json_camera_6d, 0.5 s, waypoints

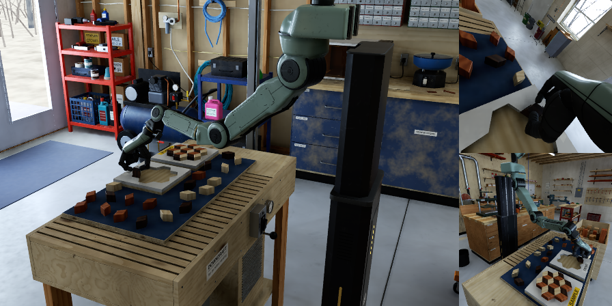R -387 73 1954, 2 93 36, -100 5 -7, 13, tips 23 33 130, 23 77 131, 8 53 76, -14 51 68. Base. Camera 827, 0 -93 -36
{"arm": {"position": [-0.387, 0.073, 1.954], "rotation": [0.081, 0.355, -0.931, -0.996, 0.051, -0.067], "gripper": 0.013, "thumb": [0.023, 0.033, 0.130], "index": [0.023, 0.077, 0.131], "middle": [0.008, 0.053, 0.076], "ring": [-0.014, 0.051, 0.068]}, "base": [0.000, 0.000, 0.000]}

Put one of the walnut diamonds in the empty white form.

{"arm": {"position": [-0.390, 0.081, 1.957], "rotation": [0.080, 0.355, -0.931, -0.997, 0.051, -0.066], "gripper": 0.000, "thumb": [0.023, 0.040, 0.127], "index": [0.024, 0.069, 0.128], "middle": [0.008, 0.053, 0.076], "ring": [-0.014, 0.051, 0.068]}, "base": [0.000, 0.000, 0.000]}
